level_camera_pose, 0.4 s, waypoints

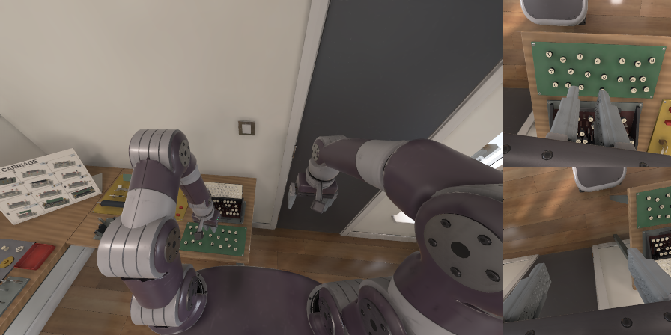R 172 486 287, 0 100 0, -100 0 9, 94. L -171 724 315, 0 100 -1, -97 0 24, 22. Base. Camera 928, 0 74 67, 100 0 0
R543622322500600500400500509094 L457681329500600499403500524022 B500500500

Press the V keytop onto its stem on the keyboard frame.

L457721336500600500407500537022
